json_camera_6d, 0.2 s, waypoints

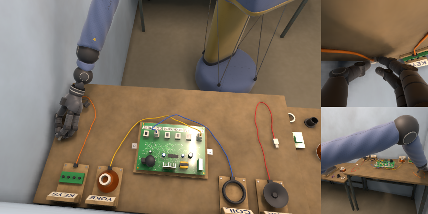R -429 107 893, -41 91 11, 73 40 -56, 14, tips 0 -21 176, 15 19 178, -15 13 178. Base. Camera 855, -2 -46 -89
{"arm": {"position": [-0.429, 0.107, 0.893], "rotation": [0.549, 0.147, 0.822, 0.729, 0.396, -0.558], "gripper": 0.014, "thumb": [0.000, -0.021, 0.176], "index": [0.015, 0.019, 0.178], "middle": [-0.015, 0.013, 0.178]}, "base": [0.000, 0.000, 0.000]}

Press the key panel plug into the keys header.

{"arm": {"position": [-0.428, 0.107, 0.893], "rotation": [0.550, 0.146, 0.822, 0.729, 0.396, -0.558], "gripper": 0.013, "thumb": [0.000, -0.021, 0.176], "index": [0.015, 0.019, 0.178], "middle": [-0.015, 0.008, 0.178]}, "base": [0.000, 0.000, 0.000]}
